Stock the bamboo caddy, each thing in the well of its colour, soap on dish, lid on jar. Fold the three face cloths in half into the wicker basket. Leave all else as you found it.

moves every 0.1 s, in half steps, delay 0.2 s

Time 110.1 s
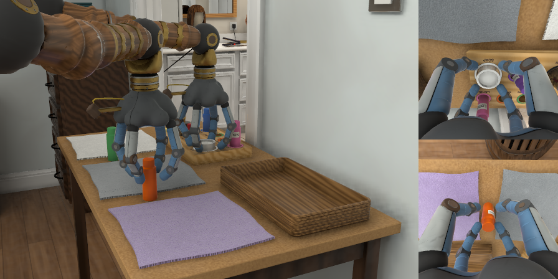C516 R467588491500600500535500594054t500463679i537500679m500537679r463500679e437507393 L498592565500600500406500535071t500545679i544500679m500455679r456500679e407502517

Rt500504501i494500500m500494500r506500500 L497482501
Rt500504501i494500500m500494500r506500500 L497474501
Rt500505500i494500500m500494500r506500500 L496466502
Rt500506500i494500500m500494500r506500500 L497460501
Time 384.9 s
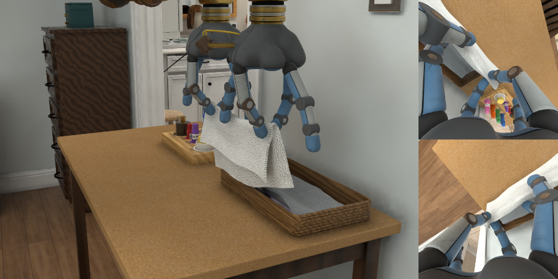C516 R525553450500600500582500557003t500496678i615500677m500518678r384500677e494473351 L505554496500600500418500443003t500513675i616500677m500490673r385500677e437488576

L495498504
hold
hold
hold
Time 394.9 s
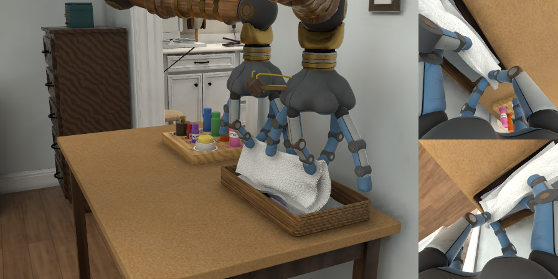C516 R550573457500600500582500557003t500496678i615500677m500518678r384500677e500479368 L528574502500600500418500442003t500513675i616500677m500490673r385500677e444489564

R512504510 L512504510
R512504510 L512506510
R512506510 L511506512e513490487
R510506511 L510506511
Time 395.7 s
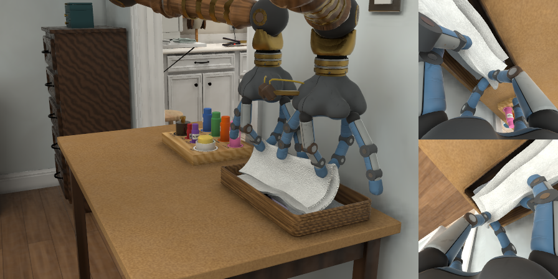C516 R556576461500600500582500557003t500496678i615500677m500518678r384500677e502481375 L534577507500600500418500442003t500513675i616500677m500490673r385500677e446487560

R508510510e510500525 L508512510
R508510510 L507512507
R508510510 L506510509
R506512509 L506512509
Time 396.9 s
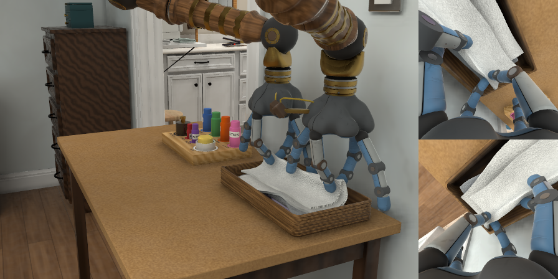C516 R562586466500600500582500557003t500496678i615500677m500518678r384500677e503484384 L540587512500600500418500442003t500513675i616500677m500490673r385500677e448489554

R499504502 L499506502
hold
R499500502 L497500501
L496498502
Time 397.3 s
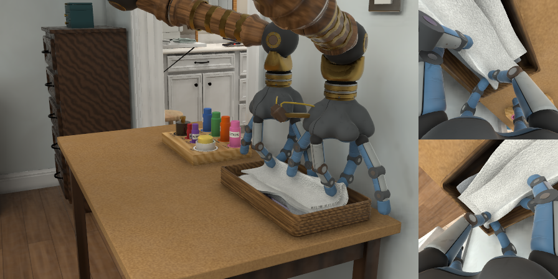C516 R562588467500600500582500557003t500496678i615500677m500518678r384500677e503485385 L541589512500600500418500442003t500513675i616500677m500490673r385500677e448489553

R497498501
hold
hold
L496498499
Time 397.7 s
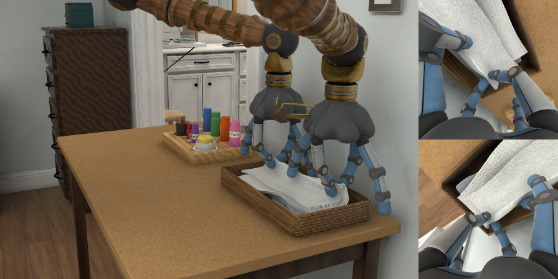C516 R562588467500600501582500557003t500496678i615500677m500518678r384500677e503485386 L541589512500600500418501442003t500513675i616500677m500490673r385500677e448489553

L494498498
R495498497500498500500 L493498496
R496498495 L493498496500498500500
R496498495500498500500 L492498495
R496498495 L490498493500498500500
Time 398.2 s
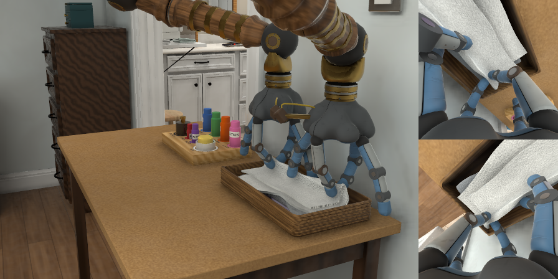C516 R562588466500600501582500558003t500496678i615500677m500518678r384500677e503485385 L540589511500600500418501442003t500513675i616500677m500490673r385500677e448490553

R494498494500498500500 L490500493500498500500
R494498494500496500500 L493498493500498500500
R496498495 L491498492500498500500
R496498495498498499500 L491498492500498500500
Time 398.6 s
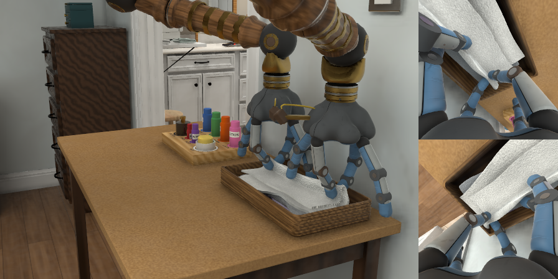C516 R562589465500600501581500559003t500496678i615500677m500518678r384500677e503485384 L539590510500600500419500441003t500513675i616500677m500490673r385500677e447490553

R495498497 L492498495500498500500e507494493
R495498497500498500500 L493498496500498500500
R496498495 L495498497
Re504494508 L493500496
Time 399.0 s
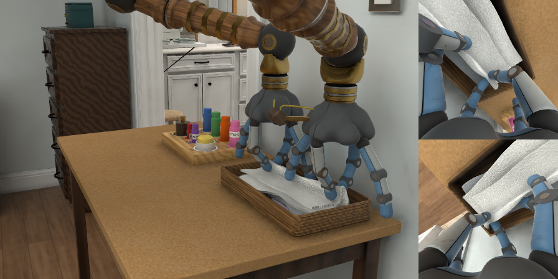C516 R561589464500600500580500560003t500496678i615500677m500518678r384500677e503485383 L538590508500600501420501440003t500513675i616500677m500490673r385500677e447490554

hold
L496498502500498500500
L496498502
hold
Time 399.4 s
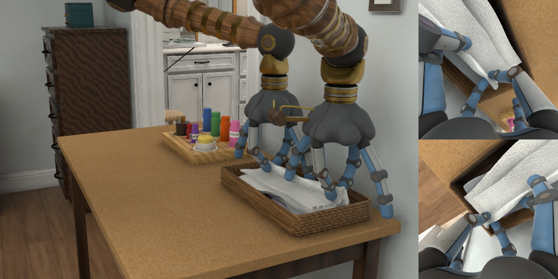C516 R561589463500600501579500561003t500496678i615500677m500518678r384500677e503484382 L537590507500600501421500439003t500513675i616500677m500490673r385500677e447490553

Ri501500500 Lr499500500
R497498501t500504495i508500497m500489493r492500497 Lt500500499i508500496m500501498r492500496
Rt500487499i519500490m500502498r484500491 Lt500512502i517500491m500487503r483500491
Rt500478501i523500486m500512501r478500487 Lt500521504i523500486m500477506r477500486
Rt500475501i522500485m500515503r480500486 Lt500521504m500476506r480500486
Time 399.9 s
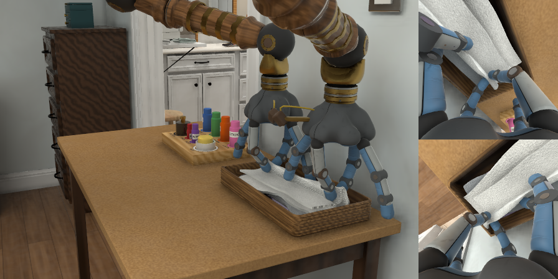C516 R561589463500600500579500561008t500490677i627500671m500517676r374500672e503484382 L537590507500600501421500439014t500519676i626500672m500485674r374500672e447490553

Rt500482501 Lt500512502i514500489m500484504r484500488
Rt500492500i508500493m500505501r491500493 Li509500493
Rt500499500
Rr496500497 Li504500497r499500499
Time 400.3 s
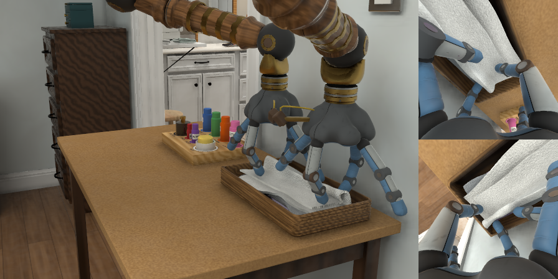C516 R561589463500600500579500561043t500468679i644500659m500531679r358500660e503484382 L537590507500600501421500439050t500535679i642500660m500466679r355500659e447490553

R497498501
hold
R497500501
L497500501
hold
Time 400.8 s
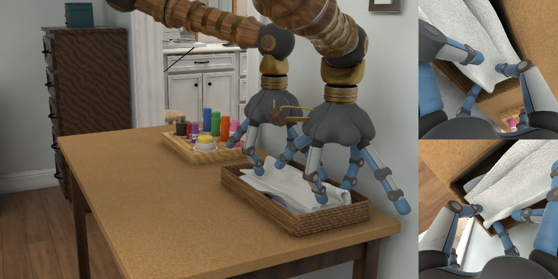C516 R561589463500600500579500561042t500469679i645500657m500531679r354500657e503484383 L537590507500600501421500439050t500535679i646500657m500465679r354500658e447490553

R497498501
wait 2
R497500501
L497500501
hold
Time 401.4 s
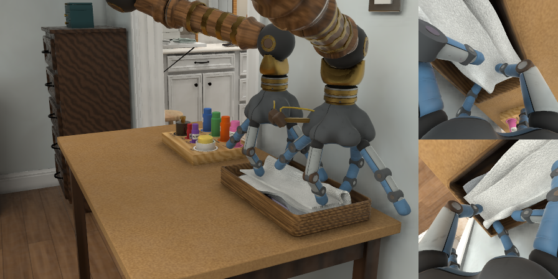C516 R561589463500600500579500561042t500469679i645500657m500531679r354500657e503484383 L537590507500600501421500439050t500535679i646500657m500465679r354500658e447490553

hold
R497498501
L496498502
hold
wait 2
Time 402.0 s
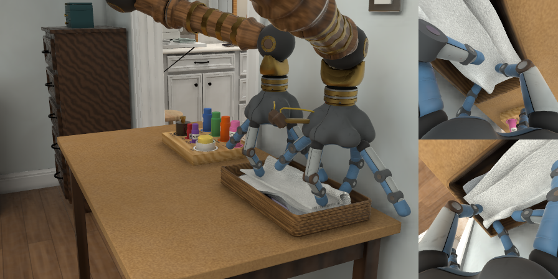C516 R561590463500600500579500561042t500469679i645500657m500531679r354500657e503485383 L537590508500600501421500439050t500535679i646500657m500465679r354500658e447490553

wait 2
R497496501 L497496501
R499492502 L497492501
R501488503 L499488502
R504488505 L504486505
R510488507 L508486505
R516490508 L512488508
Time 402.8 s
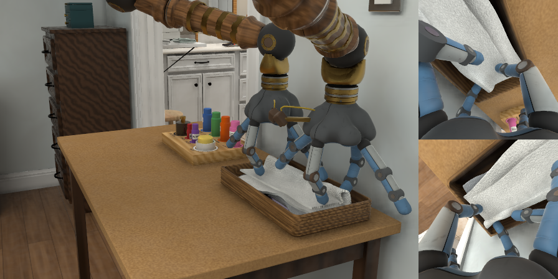C516 R562588463500600500579500561042t500469679i645500657m500531679r354500657e503484383 L538589508500600501421500439050t500535679i646500657m500465679r354500658e448490553

R518492512 L518490509
R520494513 L521492511
R521494511 L520492513
R519490510 L520490513
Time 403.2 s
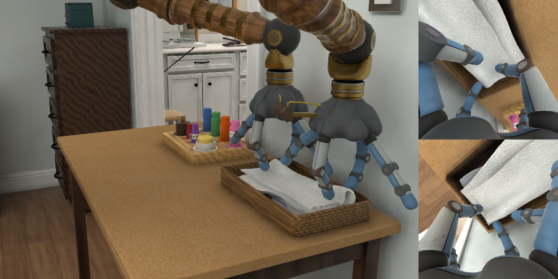C516 R566587465500600500579500561042t500469679i645500657m500531679r354500657e505483387 L542587509500600501421500439050t500535679i646500657m500465679r354500658e450487550

R519486510 L520488513
R513480509 L514482507
R507476507 L508476505
R502470504e511482509 L504472505
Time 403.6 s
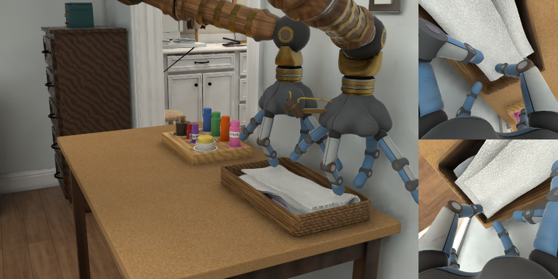C516 R571585468500600500579500561042t500469679i645500657m500531679r354500657e506481392 L547585512499600501421500439050t500535679i646500657m500465679r354500658e452485547

R499470502 L499470504
R498470499 L496470502
R494472498 L493470500
R492470497 L491470496e504486508
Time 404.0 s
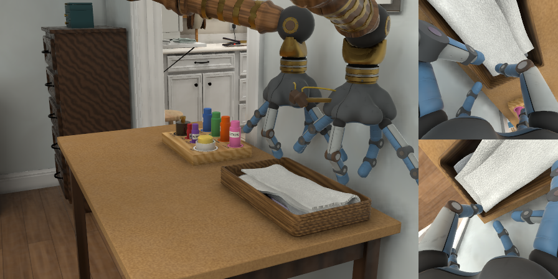C516 R572579468500600500579500561042t500469679i645500657m500531679r354500657e508478390 L548579513500600501421500439050t500535679i646500657m500465679r354500658e453483549

R488472497 L488472497
R486472496 L487474498
R486472496 L486472496
R486474496 L486472496
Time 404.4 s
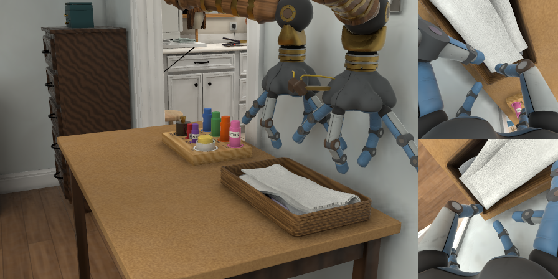C516 R571574467500600500579499561042t500469679i645500657m500531679r354500657e508476386 L547574512500600501421501439050t500535679i646500657m500465679r354500658e452481554

R485474497 L484474495
R486474496e506488499 L484476495
R489476495e504486498 L488476497
R488478497 L488478500
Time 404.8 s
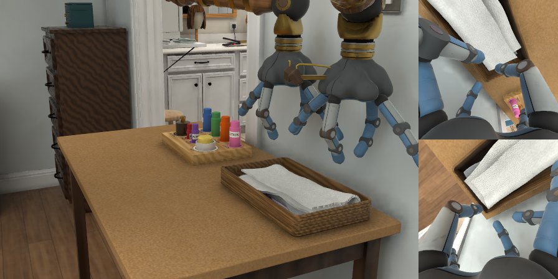C516 R568568466500600501579499561042t500469679i645500657m500531679r354500657e508474383 L544568510500600501421501439050t500535679i646500657m500465679r354500658e451480558

R489482498 L488482497
R491484499 L489486498
R494488498 L492488497
R494492498 L494492501
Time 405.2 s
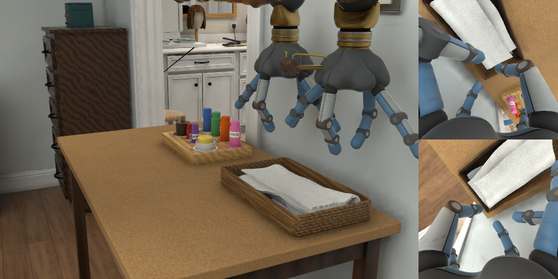C516 R566564465500600501579500561042t500469679i645500657m500531679r354500657e508472380 L542564510500600501421501439050t500535679i646500657m500465679r354500658e451480560

R496494499 L494494501
hold
hold
hold
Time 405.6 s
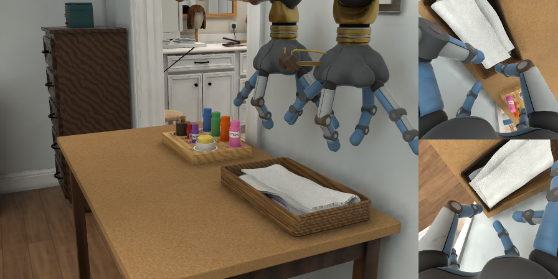C516 R566563465500600501579500561042t500469679i645500657m500531679r354500657e508472380 L542563510500600501421500439050t500535679i646500657m500465679r354500658e451479560

L497498501
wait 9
R494496501
Rt500497500m500503500 L494498501t500503500m500497500
R494496498t500491500m500509500 L491496503t500508500m500492500
R492496497t500486500m500514500 L488496507t500513500m500487500
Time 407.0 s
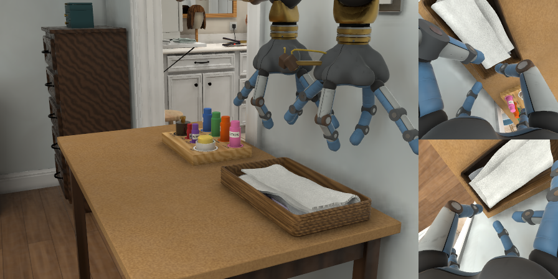C516 R566563465500600500579500561042t500469679i645500657m500531679r354500657e508472380 L542563510500600501421500439050t500535679i646500657m500465679r354500658e451479560

R488494497t500483500m500518500 L486494507t500516500m500483500
R483494496t500482500m500519500 L481494507t500518500m500481500
R482492495t500482500m500519500 L477494506t500518500m500481500
R479490491t500482500m500519500 L475492510t500518500m500481500e492498519
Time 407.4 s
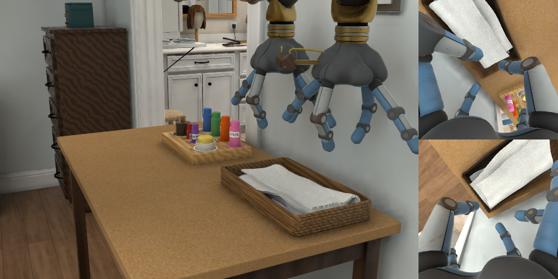C516 R564562464500600500580500561073t500453679i645500657m500546679r354500657e507472378 L540562511500600501421500439080t500550679i646500657m500451679r354500658e449480563

R478490490t500482500m500519500 L472490513t500518500m500481500
R475490491t500482500m500519500e498494489 L468488515t500518500m500481500
R471488490t500482500m500519500 L464490515t500518500m500481500
R470486487t500482500m500519500 L463490516t500518500m500481499
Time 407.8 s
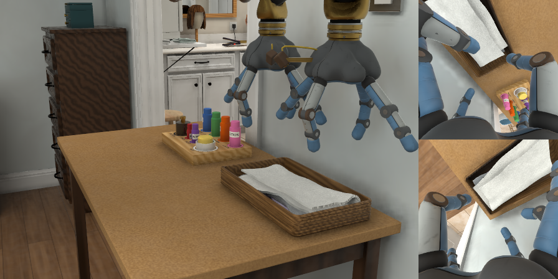C516 R560560462500600501579499561118t500431679i645500657m500568679r354500657e506471373 L534560513500600501421501439125t500573679i646500657m500428679r354500658e445481570

R467488488t500483500m500519500 L460488517t500518500m500481499
R467486485t500486500m500519500 L457488518t500516500m500481499
R466486487t500485500m500519500 L457488518t500517500m500482500
R466486487t500487501m500516500 L456488519t500511500
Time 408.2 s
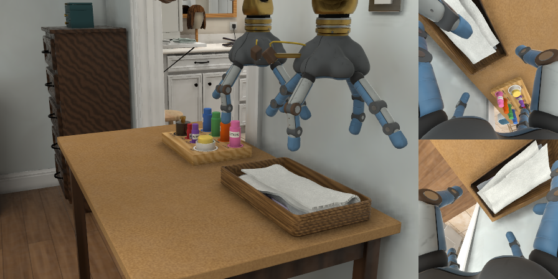C516 R554558460500600501579499561163t500409679i645500657m500591679r354500657e503471367 L526558516501600501421501439171t500596679i646500657m500405679r354500658e439483577

R466486487 L456488519e476502530
R467486485t500494500e495492482 L456488519t500502500e477500528
R466486487t500495499 L457486518e476504525
R464486486t500497499 L457488518e475506524
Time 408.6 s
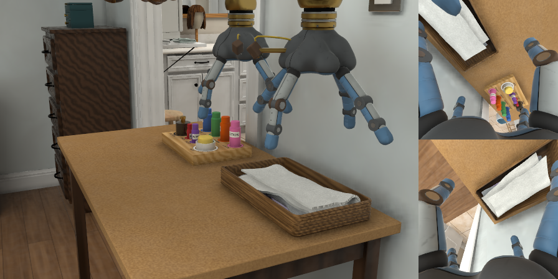C516 R547555456500600501580499561196t500393680i645500657m500610679r354500657e501470362 L517556520501600501421501439195t500609679i646500657m500390679r354500658e433484584

R464488486 L455488518e475504524
R466488487 L456488516e475502524
R466488487 L457488515e472504525
R466486487 L456488516e474504521
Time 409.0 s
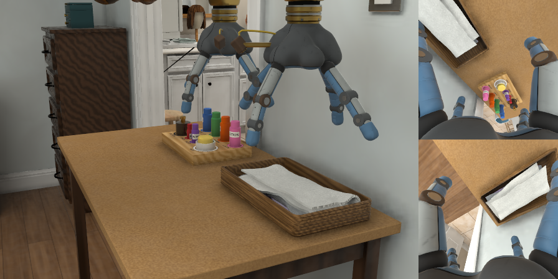C516 R539553453500600501580499561196t500390679i645500657m500610679r354500657e498470356 L508553524501600501421501439195t500610679i646500657m500390679r354500658e426485591

R464486486 L454488515e474504521
R464488486 L455488514e474502521
R464488486 L455488514
R466488487 L453488513
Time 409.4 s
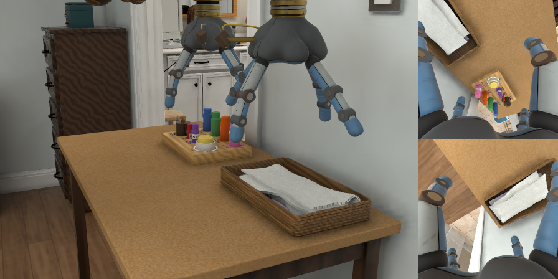C516 R532550450500600501580499561196t500390679i645500657m500610679r354500657e495469351 L499551527501600501421501439195t500610679i646500657m500390679r354500658e419486596

R466488487 L453490510
R464488489 L454490508
R463488488 L455488511
R464490486 L453488510e474498519
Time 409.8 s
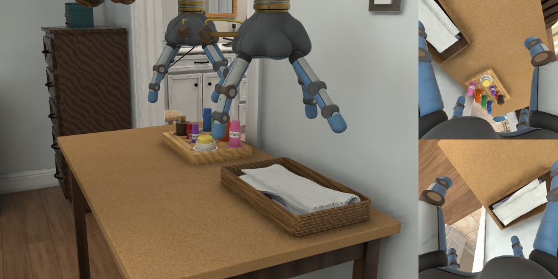C516 R525548447500600501579499561196t500390679i645500657m500610679r354500657e492469347 L489549529501600501421501439195t500610679i646500657m500390679r354500658e412488601

R466490487 L454488508
R466488487 L454488508
R463488488e493492488 L453490505
R463490488 L453490505e479480525
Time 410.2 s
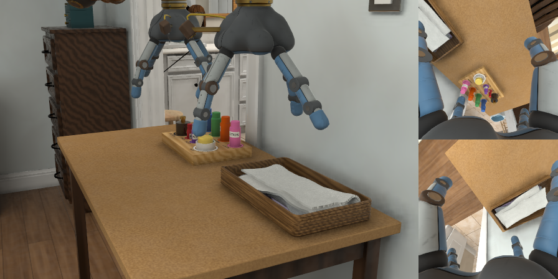C516 R518546444500600501580499561196t500390679i645500657m500610679r354500657e489469342 L479546531501600501421501439195t500610679i646500657m500390679r354500658e405488605

R464490486 L452490507e484460532
R466490487 L453488505e481472526
R466490487 L455488504e474494519
R464490489 L455490504e474498514
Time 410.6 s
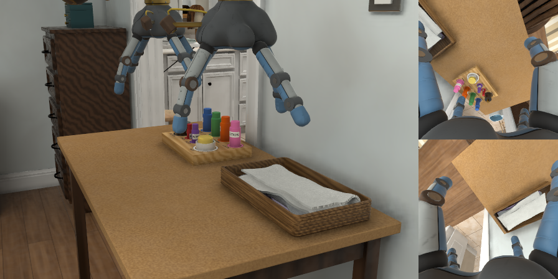C516 R510544440500600501580499561196t500390679i645500657m500610679r354500657e486468338 L469544532501600501421501439195t500610679i646500657m500390679r354500658e400483610

R466490490 L456490505
R469490489 L459490504
R471492490 L462492504
R473492490 L465492503e485478519
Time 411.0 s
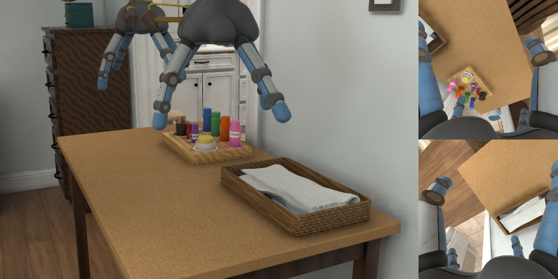C516 R503542438500600501579499561196t500390679i645500657m500610679r354500657e483468335 L460542533500600501421501439195t500610679i646500657m500390679r354500658e393483613

R475492491 L467492502e496462521
R478492493 L472492503e492468519
R482494495 L476494504e490484512
R484496495 L479496503e488496507
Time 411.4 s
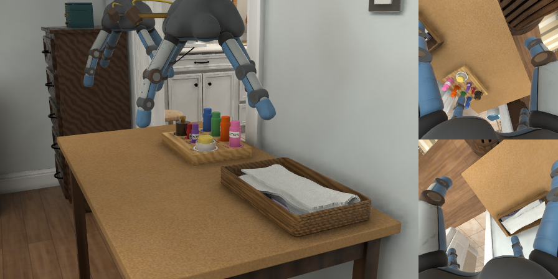C516 R497540436500600501580499561196t500390679i645500657m500610679r354500657e480467332 L453540534500600501421501439195t500610679i646500657m500390679r354500658e390478617

R486496496 L483496501e492498504
R491496496 L488496500
R492498497 L493498500
hold
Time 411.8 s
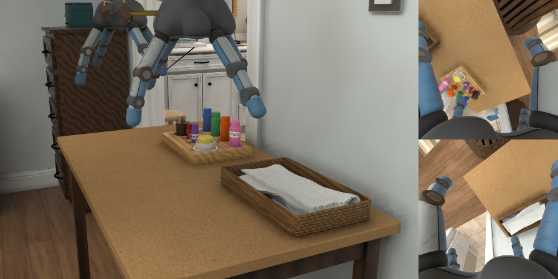C516 R495540435500600501579500561196t500390679i645500657m500610679r354500657e479467331 L449540534500600501421501439195t500610679i646500657m500390679r354500658e388477618

hold
hold
hold
hold
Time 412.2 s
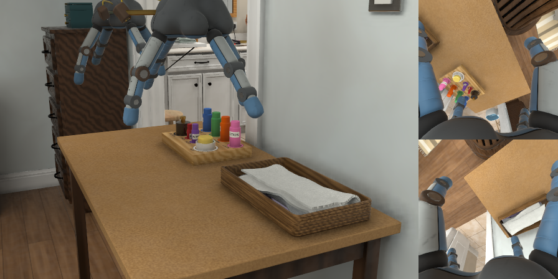C516 R494540434500600500579500561196t500390679i645500657m500610679r354500657e479467331 L449540534500600501421500439195t500610679i646500657m500390679r354500658e388477618

hold
hold
hold
hold
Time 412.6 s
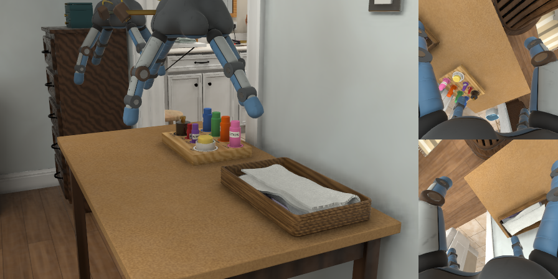C516 R494540434500600500579500561196t500390679i645500657m500610679r354500657e479467331 L449540534500600501421500439195t500610679i646500657m500390679r354500658e388477618

hold
hold
hold
hold
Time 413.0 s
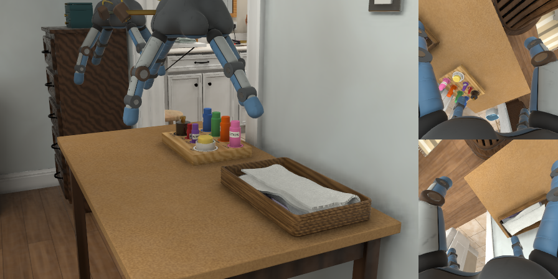C516 R494540434500600500579500561196t500390679i645500657m500610679r354500657e479467331 L449540534500600501421500439195t500610679i646500657m500390679r354500658e388477618

done
